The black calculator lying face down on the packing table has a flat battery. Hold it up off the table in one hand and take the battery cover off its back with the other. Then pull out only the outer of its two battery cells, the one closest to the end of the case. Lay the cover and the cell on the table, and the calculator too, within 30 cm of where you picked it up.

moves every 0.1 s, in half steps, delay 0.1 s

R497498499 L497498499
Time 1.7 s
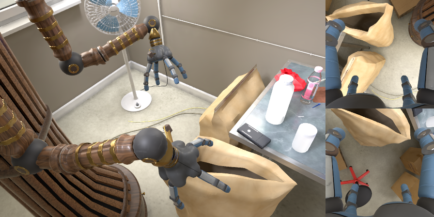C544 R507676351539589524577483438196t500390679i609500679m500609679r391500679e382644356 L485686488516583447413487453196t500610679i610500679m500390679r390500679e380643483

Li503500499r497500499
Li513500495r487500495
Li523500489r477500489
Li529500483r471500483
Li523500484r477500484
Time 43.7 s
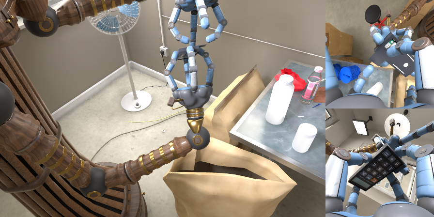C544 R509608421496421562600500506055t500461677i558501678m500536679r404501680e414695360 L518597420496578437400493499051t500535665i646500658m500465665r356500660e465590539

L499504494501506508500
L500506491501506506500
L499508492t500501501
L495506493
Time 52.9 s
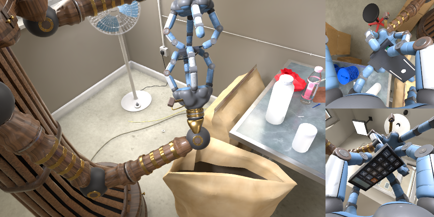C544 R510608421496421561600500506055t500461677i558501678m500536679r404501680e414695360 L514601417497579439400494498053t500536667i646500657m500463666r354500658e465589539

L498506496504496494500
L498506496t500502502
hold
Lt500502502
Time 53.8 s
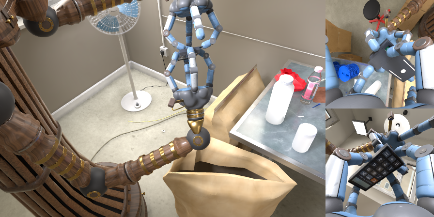C544 R510608421496421561600500506055t500461677i558501678m500536679r404501680e414695360 L514601417500581441400496496047t500533664i646500657m500467664r354500658e465589539

Lt500501502m500500499
Lt500500501i497500503m500503498r502500501
Lt500498500i494500505m500503498r505500504
Lt500497498i493500506m500505497r506500505
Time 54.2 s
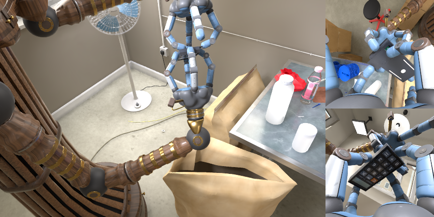C544 R510608421496421561600500506055t500461677i558501678m500536679r404501680e414695360 L514601417500581441400497496047t500534665i644500659m500468663r357500660e465588539

Lt500496497i494500505m500505498r508500506
Li493500505r508500506
Lr508500506
Li495500503r507500505
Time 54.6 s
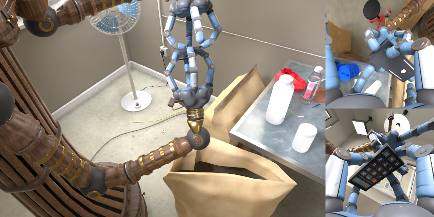C544 R510608421496421561600500506055t500461677i558501678m500536678r404501680e414695360 L514602417500581441400497496046t500534663i635500666m500468662r365500666e465588539

Li495500503
Li495500503
hold
hold
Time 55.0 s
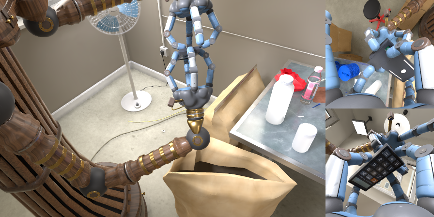C544 R510608421496421561600500506055t500461677i558501678m500536678r404501680e414695360 L514602417500581441400497496046t500534663i630500670m500468662r370500669e465588539

hold
L497500499
hold
L497500499
L497498499
L497498499
L497498499
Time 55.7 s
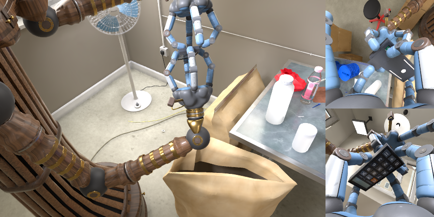C544 R509608421496421561600500506055t500461677i558501678m500536679r404501680e414695360 L514601418500581441400497495046t500534663i629500670m500469662r370500670e464588539

L496498502
L496496502
Lm499502499r501500500
hold
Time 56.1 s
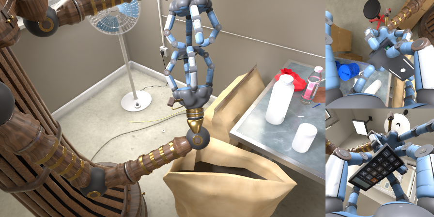C544 R509608421496421561600500506055t500461677i558501678m500536679r404501680e414695360 L514601418500581441400497495045t500533663i629500670m500469662r370500670e464588540

hold
L497498499498500501500i501500500r499500499
L497498499497500499500i502500499m500503499r498500499
L497498499497500499500r497500499
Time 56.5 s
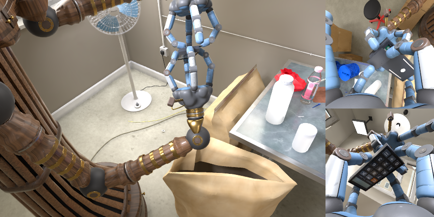C544 R509608421496421561600500506055t500461677i558501678m500536679r404502680e414695360 L514601418500580440400497495045t500533663i631500669m500469662r370500669e464589540

L497498499497500499500i502500499r497500499
L497498499496500500500
hold
Li500500499r499500499
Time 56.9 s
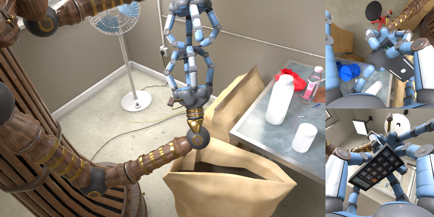C544 R509608421496421562600500506055t500461677i558501678m500536679r404502680e414695360 L514601418501578438400497496045t500533663i633500668m500468663r367500668e463591541

hold
hold
L498494501
L497490503
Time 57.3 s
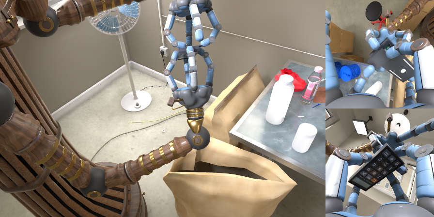C544 R509608421496421562600500506055t500461677i558501678m500536679r404502680e414695360 L514600418500578438400497496045t500533663i632500667m500468663r367500667e463591541

L496484511
L495478518e494488511
L493468525
L494460531
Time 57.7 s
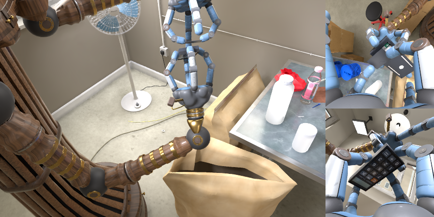C544 R509608421496421562600500506055t500461677i558501678m500536679r404502680e414695360 L514596422501578438400497495045t500533663i632500667m500468663r366500667e462588543

L499462538503494501500
L509468544504486500500
L521488548507480501500
L532510547510474502500e481476521
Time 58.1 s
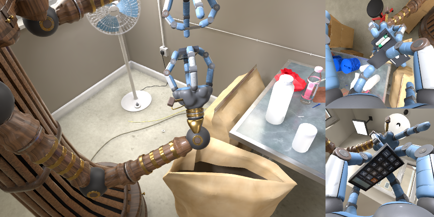C544 R509608421496421562600500506055t500461677i558501678m500536679r404502680e414695360 L516590432506580441401497486045t500533663i632500667m500468663r366500667e458583547

L544534546510472502500
L553552542509474500500
L558566538509476500500
L558574533509478500500e499518503
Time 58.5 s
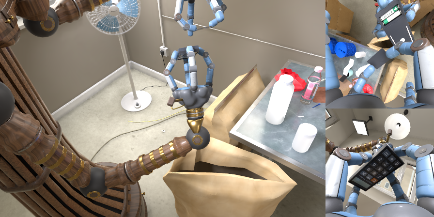C544 R509608421496421562600500506055t500461677i558501678m500536679r404502680e414695360 L528601442515584448406497467045t500533663i632500667m500468663r366500667e456584551

L557578530509482500500e502520499
L553580527508482499500e505524496
L553582522506482499500e508530492
Re506500499 L553584521506482499500e510534489
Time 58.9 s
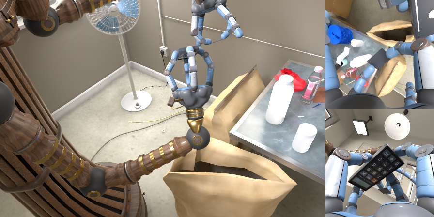C544 R509608421496421562600500506055t500461677i558501678m500536679r404502680e414696360 L541619449521587455411498454045t500533663i632500667m500468663r366500667e456589551

L552584519506484499500e510534487
Ri454503482r553501498 L549586518506484499500e512532484
L548588516506484499500e513532481
L546590515506484499500
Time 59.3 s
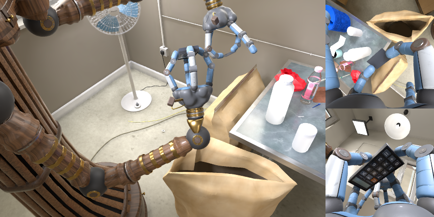C544 R509608421496421562600500506055t500461677i558501678m500536679r404501680e414695360 L553638454525589462417499444045t500533663i632500667m500468663r366500667e458595548

L544590511508486499500t500498499i501500500m500504497
L542592510506484499500e517534473
L541592508506484499500
L538594507506484499500
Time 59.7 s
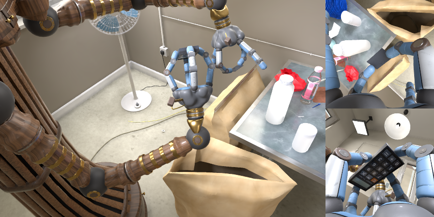C544 R509608421496421562600500506055t500461677i558501678m500536679r404501680e414695360 L563658457528591469424501435045t500533663i634500667m500469662r366500667e461603543

L532598503506484499500e516540467
L529598502508482499500e515538465
L528598499508482499500e515540460
L528598494506484499500e517544453
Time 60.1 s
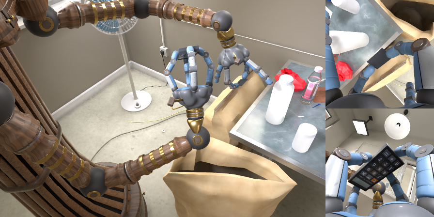C544 R509608421496421562600500506055t500461677i558501678m500536679r404501680e414695360 L571680459531592477433504426045t500533663i634500667m500469662r366500667e464611536

L530596489504488498500e521540447
L535594480504492498500
L542590475
L544588470
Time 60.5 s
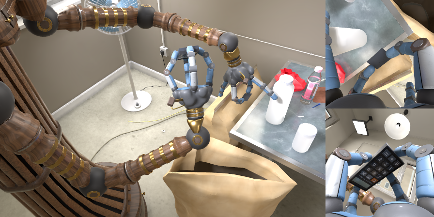C544 R509608421496421562600500506055t500461677i558501678m500536679r404501680e414695360 L579701456532593481438506422045t500533663i634500667m500469662r366500667e468620524

L542582471
L538578472e523530407
L530572478
L523564483
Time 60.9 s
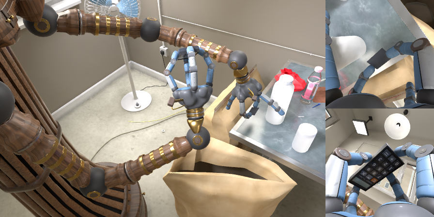C544 R510608421496421561600500506055t500461677i558501678m500536679r404501680e414695360 L588718451532593481438506422045t500533663i634500667m500469662r366500667e472627506

Rt499527487r553503498 L514554487
L509544490
L503534492m501503499
L498522496
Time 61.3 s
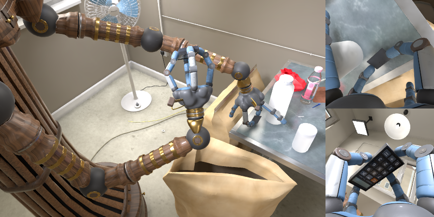C544 R509608421496421561600500506055t500461677i558501678m500536679r404501680e414695360 L591729449532593481438506422045t500533663i634500667m500469662r366500667e473632494

L497512499
L496508500
hold
L496500500
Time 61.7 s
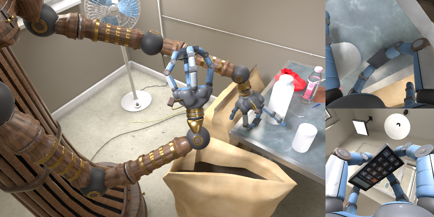C544 R509608421496421561600500506055t500461677i558501678m500536679r404501680e414695360 L591731449533593481438506422045t500533663i634500667m501468663r366500667e473633492

hold
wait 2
Lt500499500m500501500
Lt500500501m500499500
Lt500501502
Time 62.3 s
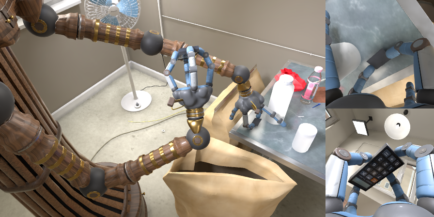C544 R509608421496421561600500506055t500461677i558501678m500536679r404501680e414695360 L591731449533593481438506422045t500532662i634500667m500468663r366500667e473633492

Lt500503504m500498501
Lt500504505m501497503
Lt500506507i501500499m501494507r499500499
Lt500508508i502500498m500495506r498500498
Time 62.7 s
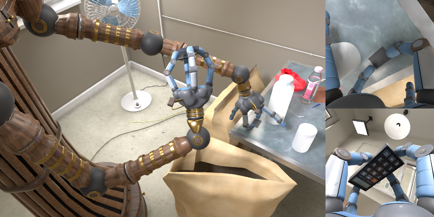C544 R509608421496421561600500506055t500461677i558501678m500536679r404501680e414695360 L591732449533593481438506422049t500534665i634500667m500466665r366500667e473633492

Lt500507504
Lt500504501i502500499r498500499
Lt500504499
Lt500504499
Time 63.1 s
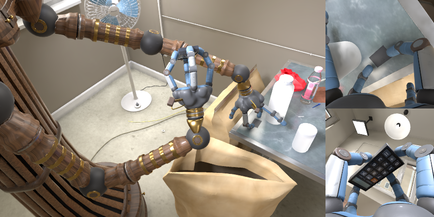C544 R509608421496421562600500506055t500461677i558501678m500536679r404501680e414695360 L591731450533593481438506422054t500534666i636500665m500461670r364500665e473632492

Lt500504499
hold
Lt500501500
Lm500501500
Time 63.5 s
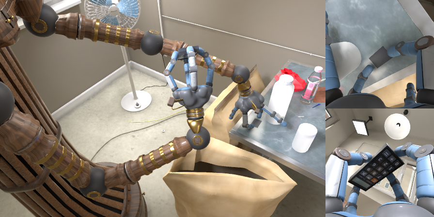C544 R509608421496421562600500506055t500461677i558501678m500536679r404501680e414695360 L591731450533593482438507422057t500537664i636500666m500461669r364500666e473633492

Lt500498500
Lt500500502i501500499m500499502r499500499
L495492498t500500504i505500496m500497505r495500496
L493484499t500500504i507500494m499496505r493500494
L490468502t500501505i508500494m499497505r492500494
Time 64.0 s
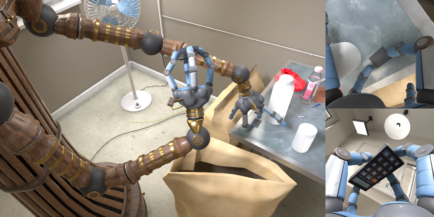C544 R509608421496421561600500506055t500461677i558501678m500536679r404501680e414695360 L591731449533593482438507422058t500537667i638500664m501459672r362500664e473632493

L483454505t500503504m500499501e500480544
L469438509t500503504i503500497m500501499r497500497
L456428515t500503502i501500499r499500499
L446420521t500503502r499500499
